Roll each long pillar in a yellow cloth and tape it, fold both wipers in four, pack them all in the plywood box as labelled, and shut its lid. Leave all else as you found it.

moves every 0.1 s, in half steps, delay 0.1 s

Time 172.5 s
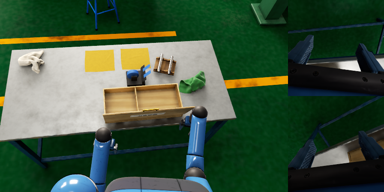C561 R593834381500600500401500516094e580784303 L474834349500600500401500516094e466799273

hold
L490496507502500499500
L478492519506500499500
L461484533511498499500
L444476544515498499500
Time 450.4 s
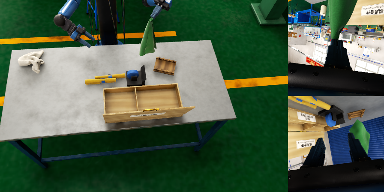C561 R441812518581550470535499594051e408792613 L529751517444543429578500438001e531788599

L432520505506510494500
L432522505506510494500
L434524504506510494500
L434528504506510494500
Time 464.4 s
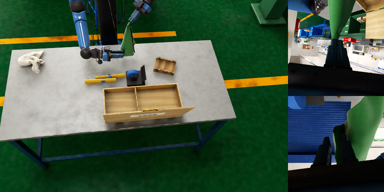C561 R493821505598516514483520596024e416785570 L501761518439553441570500428001e520790603

R529506507
R523504505
R515504503
R508502502
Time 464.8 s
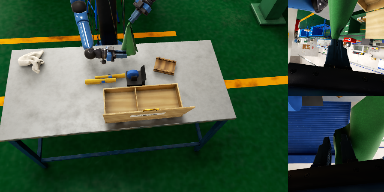C561 R498822506598516514483520596024e418785569 L501761518439553441570500428001e520790603

hold
hold
hold
R500500500500500500476
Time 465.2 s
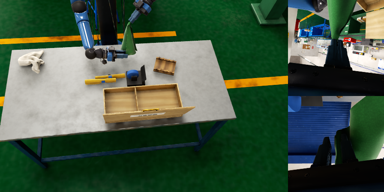C561 R498822506598516514483520596024e418785569 L501761518439553441570500428001e520790603

hold
hold
hold
hold
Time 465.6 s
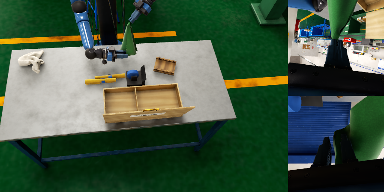C561 R498822506598516514483520596022e418785569 L501761518439553441570500428001e520790603

hold
hold
hold
hold
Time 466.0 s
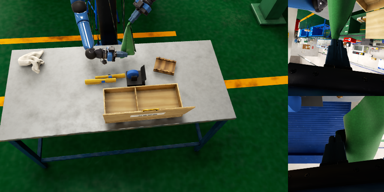C561 R498822506598516514483520596002e418785569 L501761518439553441570500428001e520790603

hold
hold
hold
hold
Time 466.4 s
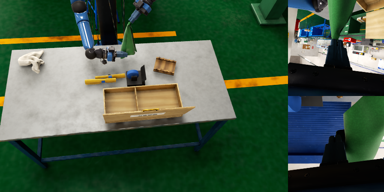C561 R498822506598516514483520596002e418785569 L501761518439553441570500428001e520790603

hold
hold
hold
hold
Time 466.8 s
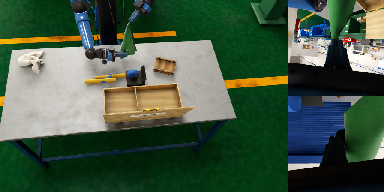C561 R498822506598516514483520596002e418785569 L501761518439553441570500428001e520790603

hold
hold
hold
hold
hold
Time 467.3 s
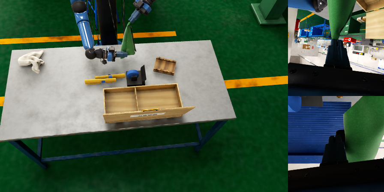C561 R498822506598516514483520596002e418785569 L501761518439553441570500428001e520790603

hold
hold
hold
hold
R489496501497502504500 L502500499499502498500
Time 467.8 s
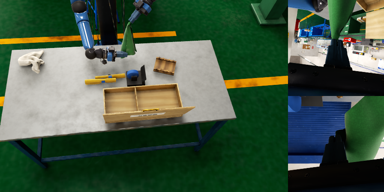C561 R498822506598516514483520596002e418785569 L501761518439553441570500428001e520790603

R478494501496504509500
R466492500494508515500 L504500500500500496500
R457490501493510520500 L506502499501500493500
R454488500491510521500 L506502499501502493500
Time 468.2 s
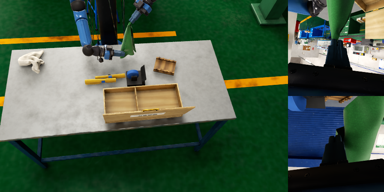C561 R491821506596527508486522596002e414788577 L502762518441555442569498428001e520790602

R454486500491508521500 L506504499499502494500
R456486499491508521500 L507506496499502494500
R458486498491510521500 L507508496501502493500
R458486498490510524500 L507508496500502491500
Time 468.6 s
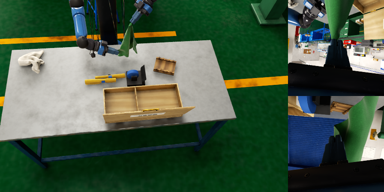C561 R481818506591542499488527596002e411790584 L504763517443558442568494427001e520790601

R458486498490510524500 L507508496500502487500
R458484498490510524500 L507510496500504484500
R458484498489510526500 L507512496500504484500
R458482498489512526500 L507512496500504484500
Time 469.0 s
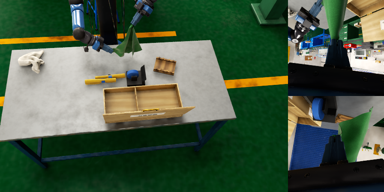C561 R472814505580558488490533594002e409792590 L505766516448564444565487425001e520789599

R460480497489512526500 L507514496499504482500
R463480495489512526500 L507516496499504482500
R466480496488510525500 L506516494499504482500
R467478498488510525500 L506518494499504478500
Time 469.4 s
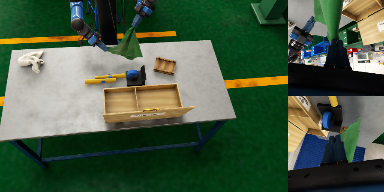C561 R463810504566571476491539592002e409792593 L507769515455570445560479423001e520789597

R470476498490510524500 L504520495499504473500
R470476496490510524500 L504520495498506471500
R472474495490510524500 L505522497498506471500
R475472495490510524500 L505524497499506473500
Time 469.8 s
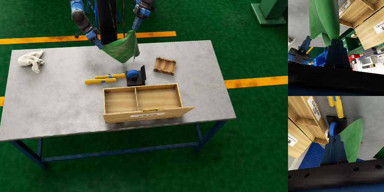C561 R456805503550580466491544589002e409792594 L508774514468578446551466421001e517789597

R476472497490510524500 L505524497499506473500
R480474497491510521500 L505522497499506473500
R485474497491510521500 L505522497500506470500
R487474498493508520500 L504522495498506471500
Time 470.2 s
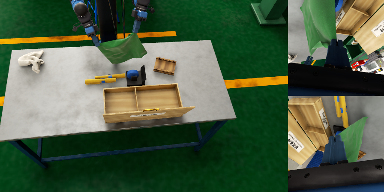C561 R452799503533584457490549587002e411792592 L509779513483583447539457419001e515789598

R487474498493506517500 L503522496499506473500
R490474499492506515500 L504524498499506473500
R491474500492506515500 L502524499499506473500
R490476499492508515500 L502524499499506473500
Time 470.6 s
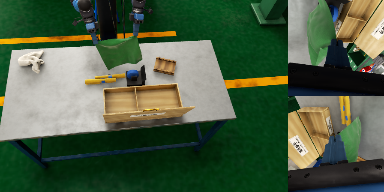C561 R449793502520585451487552584002e413791590 L510785513498585447526449418001e512790601

R492476498494506515500 L502522499498506476500
R496478500495506512500 L500518500498504480500
R497486499496504509500 L500512500499502485500
R500494500 L500506500500502491500
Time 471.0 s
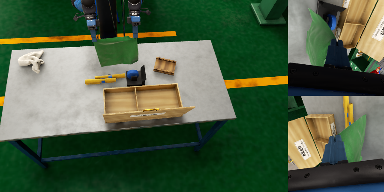C561 R448789502510584447486554583002e415791588 L510789513509584446515446417001e511791605

R500498500
hold
hold
hold
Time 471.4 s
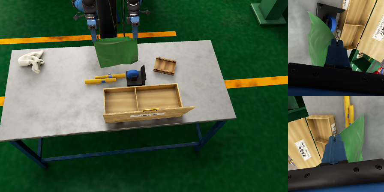C561 R448789502510584447486554583002e415791588 L510789512510584446514446417001e511791605

R500498500
hold
hold
hold
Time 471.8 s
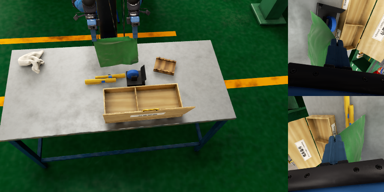C561 R448788502510584447486554583002e415791588 L510789513510584446514446417001e511791605

hold
hold
hold
R501502493 L501508493
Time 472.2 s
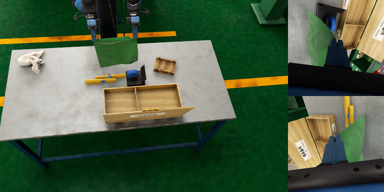C561 R448788502510584447486554583002e415791588 L510789512510584446514446417001e511791605

R502506483501500502500 L503516485503500501500
R503510476504500503500 L504524478
R503512471 L505530475504500500500
R503514476503500501500 L505532477505500502500
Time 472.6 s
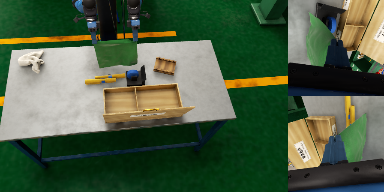C561 R449791497509585448485552584002e416790584 L511794508510585449514448416001e511791603

R503516485504500503500 L503530485505500502500
R502518495505500502500 L502528495504500500500
R499518503505500502500 L500524504505500502500
R498522508507502501500 L499524510507500501500
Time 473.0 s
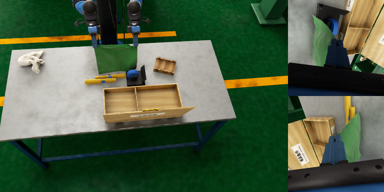C561 R449795495508587452485549586002e417789583 L511800506509587452515452414001e511790602

R498524513507500501500 L498524513507500501500
R497526515507500501500 L497526515508500502500
R496528518508500502500 L496526518510500501500
R496532522510500501500 L496528522510500501500
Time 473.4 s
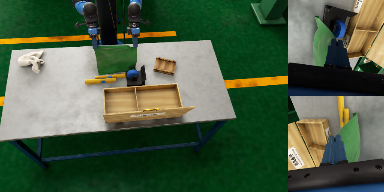C561 R448801498507590457484543589002e416790585 L510806509508590458516457411001e511791604

R496534530510500501500 L496534530510500501500
R492538541512500501500 L495538541512500501500
R492540548513500502500 L492540548512500501500
R491540550511500503500 L491540550511500503500
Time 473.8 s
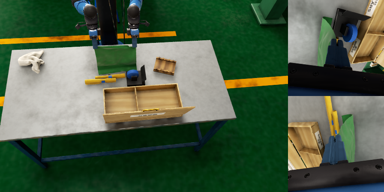C561 R447809506506594465484535592002e413791591 L509815517507594465516465408001e512792611

R492540552511500503500 L492540552511502503500
R492542552513500502500 L492540552513502502500
R491542550514500501500 L491542550514500501500
R491542550514500501500 L492542552514500501500
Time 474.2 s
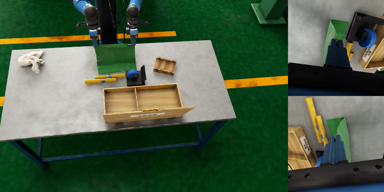C561 R445818518504596474484527595002e409793599 L507824529505596474516474405001e512793619

R492540552513500502500 L492540552513500502500
R490538553513500502500 L492538552513500502500
R492536552513500502500 L490536553513500502500
R491534550510500501500 L491534550511500503500
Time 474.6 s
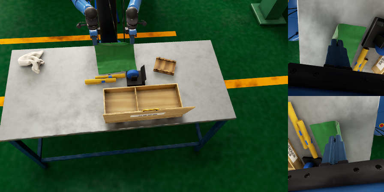C561 R443827529502598483483517597002e406793606 L505832540503599483517483403001e513793627

R492532548510500501500 L492532548510500501500
R492530548510500501500 L492532548510500501500
R492528548509500500500 L493528547508500502500
R493522538507500501500 L495522537505500502500
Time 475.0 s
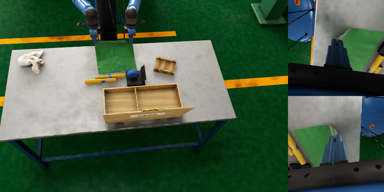C561 R441834540502599489483511598002e401792614 L503839551502599490517490402001e515792635

R495516525 L496514527504500500500
R498508513503500501500 L497508515
hold
R500500500
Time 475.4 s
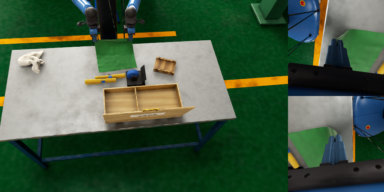C561 R441836543501600491483509598002e400792616 L503841555502600492517491402001e515792638

hold
hold
hold
R502498492 L502498492
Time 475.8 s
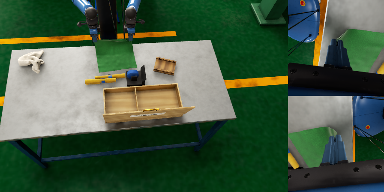C561 R441836543501600491483509598002e400792616 L503841554502600492517492402001e515792638

R505496479503500501500 L504498482
R507498467507500501500 L505498472503500501500
R509498459508500502500 L508498464
R511498453508500502500 L510498460504500500500
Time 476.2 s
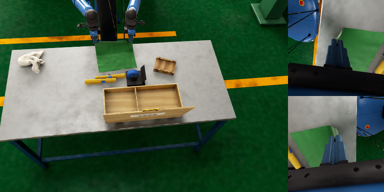C561 R442835537500600495483505598002e404793608 L504841549502600493517493402001e514792632

R509498454507500501500 L510498463504500500500
R509500454509500500500 L508500464504500500500
R510502456510500501500 L509502466504500500500
R511510453513500502500 L509506466505500502500
